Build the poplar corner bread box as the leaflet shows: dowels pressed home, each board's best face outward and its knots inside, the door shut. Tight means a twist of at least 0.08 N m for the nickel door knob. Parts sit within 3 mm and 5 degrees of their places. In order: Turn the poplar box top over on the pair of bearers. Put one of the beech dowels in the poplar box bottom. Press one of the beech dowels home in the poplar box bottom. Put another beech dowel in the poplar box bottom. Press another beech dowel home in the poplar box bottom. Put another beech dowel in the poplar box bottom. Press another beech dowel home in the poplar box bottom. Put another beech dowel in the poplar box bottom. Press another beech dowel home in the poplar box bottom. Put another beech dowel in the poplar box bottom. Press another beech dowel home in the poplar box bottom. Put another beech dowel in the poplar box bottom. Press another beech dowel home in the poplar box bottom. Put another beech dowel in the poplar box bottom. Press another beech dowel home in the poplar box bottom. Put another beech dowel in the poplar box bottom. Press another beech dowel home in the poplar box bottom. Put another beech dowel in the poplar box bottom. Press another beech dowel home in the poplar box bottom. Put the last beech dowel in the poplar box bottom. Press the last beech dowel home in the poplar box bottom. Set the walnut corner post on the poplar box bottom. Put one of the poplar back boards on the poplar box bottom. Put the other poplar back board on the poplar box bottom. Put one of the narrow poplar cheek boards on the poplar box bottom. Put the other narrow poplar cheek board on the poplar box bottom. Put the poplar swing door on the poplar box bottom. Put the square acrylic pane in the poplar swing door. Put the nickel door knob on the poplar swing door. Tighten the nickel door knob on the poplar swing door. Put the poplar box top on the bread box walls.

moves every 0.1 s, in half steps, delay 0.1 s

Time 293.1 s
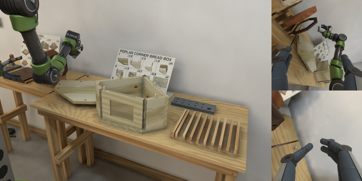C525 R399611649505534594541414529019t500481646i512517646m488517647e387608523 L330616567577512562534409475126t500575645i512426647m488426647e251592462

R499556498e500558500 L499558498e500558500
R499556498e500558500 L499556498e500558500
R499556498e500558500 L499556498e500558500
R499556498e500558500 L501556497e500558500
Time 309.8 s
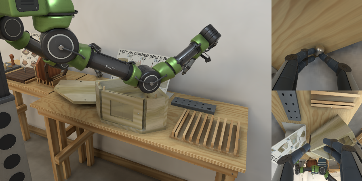C525 R563597530456588516471503404033t500474646i512525646m488525647e513590474 L429663671520598503450508586009t500514645i512488647m488489647e386605578

Lt500501500i500500499m500505500
Lt500499500i500501500m500503500
Lt500495498i500504498m500502498
L497500499t500492497i500508497m500504497
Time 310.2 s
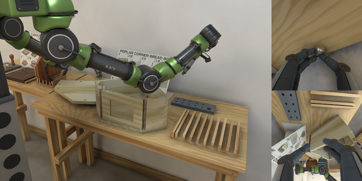C525 R563598530456588516471503404033t500474646i512525646m488525647e513590474 L429663671520598503450508586005t500513645i512489647m488494647e386605578

Lt500490496i500510496m500506497
Li500511496m500504498
hold
Li500510497
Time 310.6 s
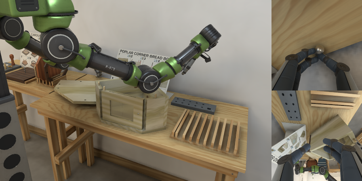C525 R563597530456588516471503404033t500474646i512525646m488525647e513590474 L429663671520598502450508586000t500511644i512489647m488499643e386605578

hold
hold
L497498499
L497496497
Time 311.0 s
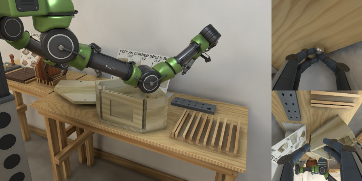C525 R563597530456588516471503404033t500474646i512525646m488525647e513590474 L429663671520598503450508586000t500511644i512488647m488499643e386605578

L497490497i500512495
L496484495
L494474487
L489468479
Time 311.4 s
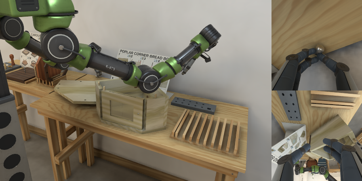C525 R563598530456588516471503404033t500474646i512525646m488525647e513590474 L429662671520598502450508586000t500509644i512489647m488499643e386606578

L482464466
L477460457
L475460449
L474458448
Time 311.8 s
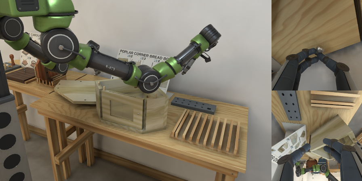C525 R563597530456588516471503404033t500474646i512525646m488525647e513590474 L427656666520598503450508586000t500509644i512490647m488499643e384610574

L474460448
L477462451
L480470460500502500500
L486476471
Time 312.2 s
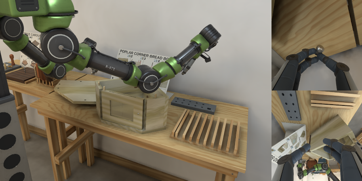C525 R563597530456588516471503404033t500474646i512525646m488525647e513590474 L423650658520598503450508586000t500509644i512490647m488499643e381617568

L490486482
hold
Lt500495498i500512495m500501500
hold
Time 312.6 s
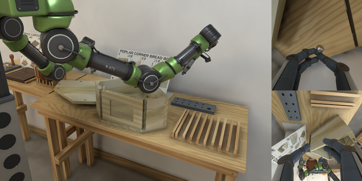C525 R563598530456588516471503404033t500474646i512525646m488525647e513590474 L422648655520598503451508587000t500509644i512490647m488499643e380619566

hold
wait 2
R497494499 L497494499
R497486499e501484502 L497484499e501484504
R497470499e501468502 L497470499e501468504
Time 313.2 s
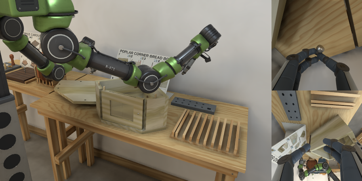C525 R563597530456588516471503404033t500474646i512525646m488525647e513590474 L422648655520598503451508587000t500510644i512490647m488499644e380619566

R497454499e501452502 L498454501e501452504
R497438497e503440503 L497440499e504442505
R497432497e503436503 L497432499e504438505
R497430499e503434503 L499430498e504436505
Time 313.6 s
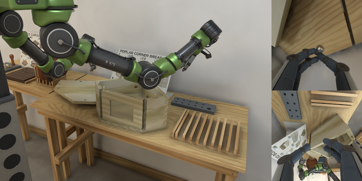C525 R563592530456588516471503404033t500474646i512525646m488525647e513584474 L422642655520598503451508587000t500510644i512490647m488499644e380613566

R497436499e501436504 L499436498e504438505
R496440499e501438504 L499440498e503438503
R496442499e501440502 L497442499e501438504
R496440499e501438502 L497440499e501438504
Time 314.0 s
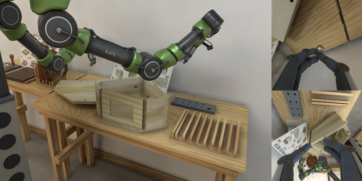C525 R563581530456588516471503404033t500474646i512525646m488525647e513574474 L422632655520598503451508587000t500510644i512490647m488499644e380604566

R497440499e501438502 L497442499e501438504
R497440499e501438502 L497442499e501438504
R497440499e501438502 L497440499e501438504
R497440499e501438502 L497440499e501438504
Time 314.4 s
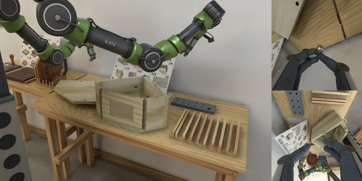C525 R563572530456588516471503404033t500474646i512525646m488525647e513565474 L422623655520598503451508587000t500510644i512490647m488499644e380595566

R497446499e501440502 L497446499e501440502
R497458499e498450501 L497458499e500446500
hold
hold
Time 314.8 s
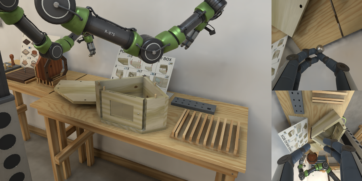C525 R563564530456588516471503404033t500474646i512525646m488525647e513557474 L422615655520598503451508587000t500510644i512490647m488499644e380586566

R497494499
hold
hold
R482502502503494495500 L501498491494494496500
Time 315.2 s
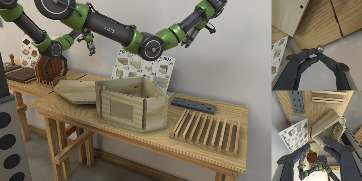C525 R563563530456588516471503404033t500474646i512525646m488525647e513555474 L422614655520598503451508587000t500510644i512490647m488499644e380584566

R465510508507486489500 L504504480488488489500
R432526519513472481500 L511512463474476479500
R402540529518460473500 L516520448463466470500
R377550537523450467500 L521526436454458463500
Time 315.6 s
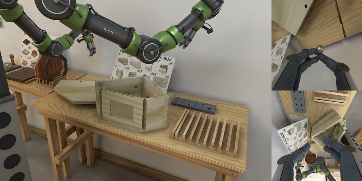C525 R559564531459590516478507403033t500474646i512525646m488525647e510559474 L423614653525597499447515583000t500510644i512490647m488499644e379584566

R362556542525444462500 L524528428448454458500
R356560542526442459500 L527530423444452458500t500495499i500512495
R355560540528440459500 L528530421442450458500
R355560538528440459500 L528530419440450459500
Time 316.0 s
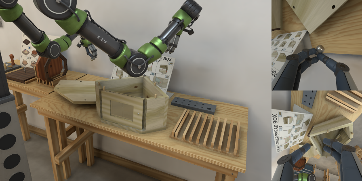C525 R537574539475595518513522403033t500474646i512525646m488525647e492579476 L428619641550585481435551557000t500510645i512491646m488499644e375586565

R355560538529440461500 L528530419440450461500t500493498m500502500
R355562538529440461500 L528530419440450461500
R355562538529442461500 L529530418439450462500
R357562538529442461500 L529528416437452464500t500492497i500512495m500502499
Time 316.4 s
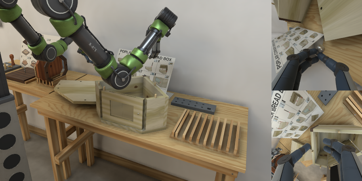C525 R518583545488596526544528415033t500474646i512525646m488525647e479589474 L433624630570567474437574523000t500510645i512492646m488500644e372590561

R357560538529442461500 L529528416435452465500
R356560536529442461500 L529526416434454467500
R356562536529442461500 L526524415431454470500
R355562534531442460500 L526520415430456473500
